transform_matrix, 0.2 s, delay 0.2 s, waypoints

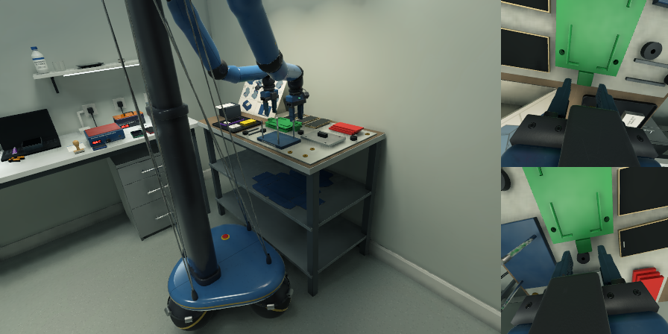R 543 33 864, 0 0 -100, 100 0 0, 46. L 543 245 862, 0 0 -100, -100 0 0, 46. Base. Camera -430 -992 1296, 49 75 -44, 81 -58 -10
right matrix: 0.002 1.000 0.002 0.543 1.000 -0.002 0.001 0.033 0.001 0.002 -1.000 0.864; gripper: 0.046
left matrix: -0.004 -1.000 -0.004 0.543 -1.000 0.004 0.003 0.245 -0.003 0.004 -1.000 0.862; gripper: 0.046
base: 0.000 0.000 0.000

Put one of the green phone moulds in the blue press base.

right matrix: 0.002 1.000 0.003 0.544 1.000 -0.002 0.001 0.034 0.001 0.003 -1.000 0.858
left matrix: -0.004 -1.000 -0.004 0.543 -1.000 0.004 0.003 0.245 -0.003 0.004 -1.000 0.857
